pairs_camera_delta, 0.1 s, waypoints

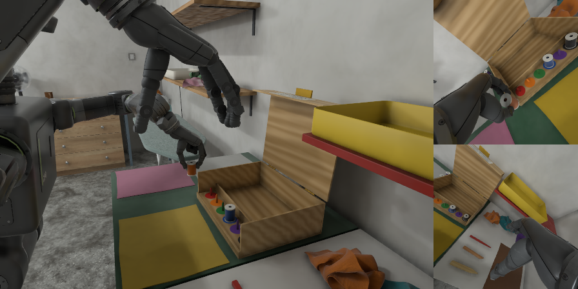R -42 -33 361, 0 95 32, 93 -12 35, 96, tips 15 -12 123, 21 106 124, 4 106 125, -13 107 122, -28 104 102. L -86 68 911, 1 95 32, -98 7 -20, 24, tips 15 -26 124, 24 -66 126, 6 -65 125, -10 -43 56, -22 -42 51. Base. Camera 492, -1 -95 -32

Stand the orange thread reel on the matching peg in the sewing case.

R: position x=+0 y=+0 z=+0 | L: position x=+37 y=+16 z=-26 rotation rx=+0.3 ry=+2.6 rz=+0.6 grip=-14 thumb thumb_x=+1 thumb_y=-11 thumb_z=-2 index index_x=-1 index_y=+6 index_z=-1 middle middle_x=+0 middle_y=+5 middle_z=-2 ring ring_x=+0 ring_y=+0 ring_z=+0 little little_x=+1 little_y=+0 little_z=+0 | base forward=+0 left=+0 turn_left=+0.0
